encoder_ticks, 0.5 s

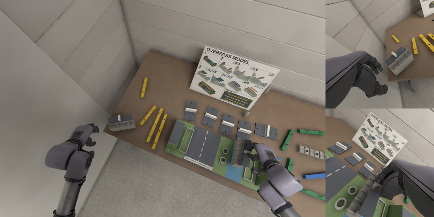R joints -49 46 118 -4 -35 63, 280 -426 171, 5 6 -100, 97 -26 3, 6, tips 15 38 124, 22 59 125, 5 58 125, -12 43 55, -28 40 51. L joints -25 20 128 10 -65 14, 350 330 207, 0 0 -100, -100 0 0, 40, tips 15 -19 124, 23 -74 125, 5 -74 125, -11 -40 66, -27 -37 59. Torso joints 698. Base. Head 0 69. Camera 216 0 935, 36 0 -93, 0 -100 0
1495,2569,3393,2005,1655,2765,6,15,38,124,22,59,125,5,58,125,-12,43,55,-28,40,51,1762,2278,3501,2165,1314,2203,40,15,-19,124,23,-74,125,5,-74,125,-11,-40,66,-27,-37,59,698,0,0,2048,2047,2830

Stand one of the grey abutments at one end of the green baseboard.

1497,2567,3396,2008,1653,2761,0,21,72,105,20,42,117,5,41,115,-12,43,55,-27,40,51,1762,2282,3501,2166,1316,2205,40,15,-19,124,23,-74,125,5,-75,125,-11,-40,66,-27,-37,60,698,-17,-69,1953,2046,2830
